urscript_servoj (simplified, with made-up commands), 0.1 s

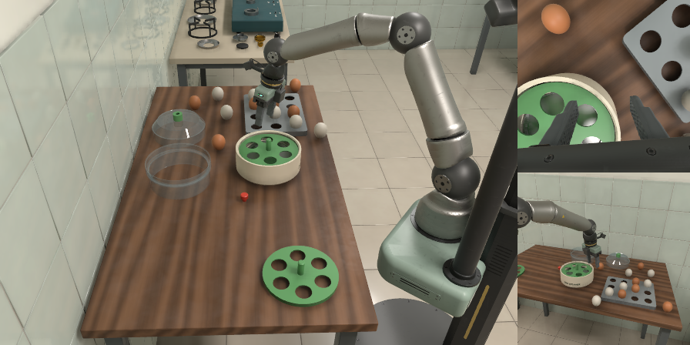R joints 16 28 29 88 -16 57 9, 621 50 127, 17 2 -99, 13 -99 0, 62. Torso joints 405. Base. Camera -155 1086 872, 49 -64 -60, -79 -61 0
servoj([0.2762, 0.4963, 0.5048, 1.5386, -0.2836, 1.0018, 0.1637])
rq_move(112)
set_torso([0.405])
set_base([0.000, 0.000, 0.0000])

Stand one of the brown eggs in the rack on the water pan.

servoj([0.3106, 0.5723, 0.4803, 1.4437, -0.2966, 0.9893, 0.0982])
set_base([0.000, 0.000, 0.0002])
